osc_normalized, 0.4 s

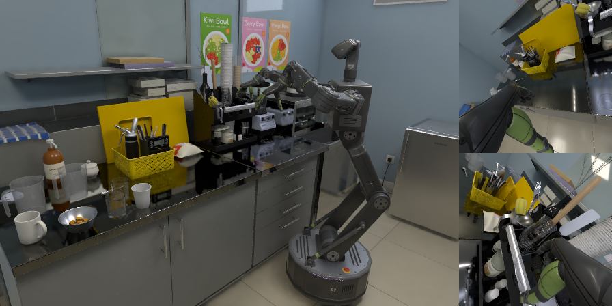R 631 -372 335, 21 -6 -97, 96 18 20, 58, tips 14 -3 124, 15 95 125, 6 44 66, -10 42 59, -22 41 54. L 428 226 390, 0 0 -100, -100 0 0, 96, tips 15 12 123, 21 -106 124, 4 -106 125, -13 -107 122, -28 -104 102. Base. Camera 371 1801 707, 15 -93 -33, -99 -17 2

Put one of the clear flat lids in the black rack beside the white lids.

[0.305, -0.225, 0.039, -0.033, 0.155, -0.042, 0.10, 0.000, 0.000, 0.000, 0.000, 0.000, 0.000, 0.000, 0.000, 0.000, 0.000, 0.000, 0.000, 0.000, 0.000, 0.000, 0.000, 0.000, 0.000, 0.000, 0.000, 0.000, -1.00, 0.000, 0.000, 0.000, 0.000, 0.000, 0.000, 0.000, 0.000, 0.000, 0.000, 0.000, 0.000, 0.000, 0.000, 0.000, 0.000, 0.000, 0.000]
